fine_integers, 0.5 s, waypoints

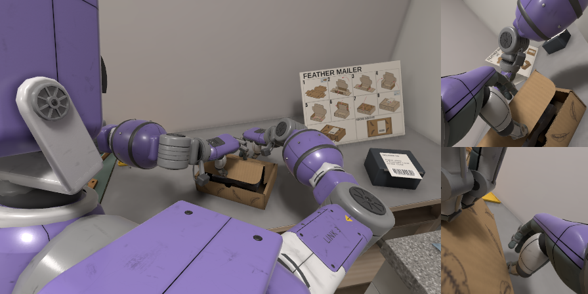R 661 -20 66, 15 27 -95, 46 83 31, 25, tips 14 27 125, 24 67 125, 7 67 125, -10 40 66. L 513 -31 136, 42 -4 -91, -81 44 -39, 57, tips 14 -11 125, 24 -83 125, 7 -83 125, -10 -40 66. Base. Camera 45 -249 558, 72 40 -57, 43 -90 -7
66087,-2030,6597,7510,29347,4634,2524,1371,2713,12452,2386,6730,12530,659,6743,12536,-1009,4012,6590,51307,-3150,13640,-14526,23552,-3656,5725,1424,-1050,12450,2373,-8279,12526,674,-8272,12532,-990,-3987,6605,0,0,0

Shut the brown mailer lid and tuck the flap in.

66090,-2002,6491,7530,29336,4659,2754,1573,2532,12524,2384,6734,12528,658,6758,12542,-1006,4016,6520,51769,-3033,9980,-14264,22926,-4727,5687,1533,-1143,12449,2374,-8321,12505,672,-8275,12529,-988,-3989,6575,-2,3,0
